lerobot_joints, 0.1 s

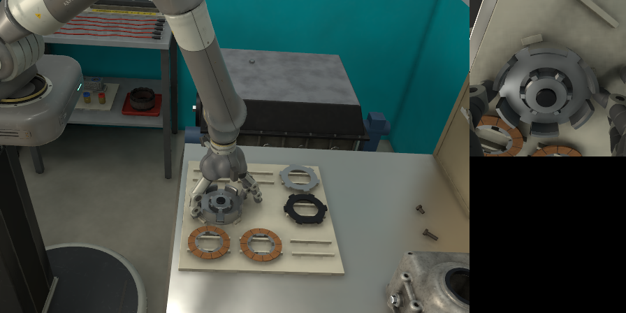R joints 16 45 13 117 -34 22 -14, 530 -35 40, 3 0 -100, 87 49 2, 119, tips 0 -75 177, 30 94 177, 0 68 178, -30 94 177. Torso joints 842. Base. Camera 499 -884 873, 5 78 -63, 100 -1 7
{"j1.pos": 15.7, "j2.pos": 45.4, "j3.pos": 12.9, "j4.pos": 116.7, "j5.pos": -34.1, "j6.pos": 22.2, "j7.pos": -14.5, "grip.pos": 78, "thumb_x.pos": 0.0, "thumb_y.pos": -74.8, "thumb_z.pos": 176.8, "index_x.pos": 30.3, "index_y.pos": 94.2, "index_z.pos": 176.7, "middle_x.pos": 0.0, "middle_y.pos": 67.7, "middle_z.pos": 178.1, "ring_x.pos": -30.3, "ring_y.pos": 94.3, "ring_z.pos": 176.7, "t1.pos": 841.9, "forward.pos": 0.0, "left.pos": 0.0, "turn_left.pos": 0.0}

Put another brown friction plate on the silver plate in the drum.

{"j1.pos": 16.5, "j2.pos": 43.8, "j3.pos": 13.8, "j4.pos": 117.3, "j5.pos": -33.9, "j6.pos": 23.5, "j7.pos": -15.4, "grip.pos": 78, "thumb_x.pos": 0.0, "thumb_y.pos": -77.8, "thumb_z.pos": 175.8, "index_x.pos": 30.3, "index_y.pos": 124.2, "index_z.pos": 156.7, "middle_x.pos": 0.0, "middle_y.pos": 63.7, "middle_z.pos": 178.1, "ring_x.pos": -30.3, "ring_y.pos": 124.3, "ring_z.pos": 156.7, "t1.pos": 842.0, "forward.pos": 0.0, "left.pos": 0.0, "turn_left.pos": 0.0}
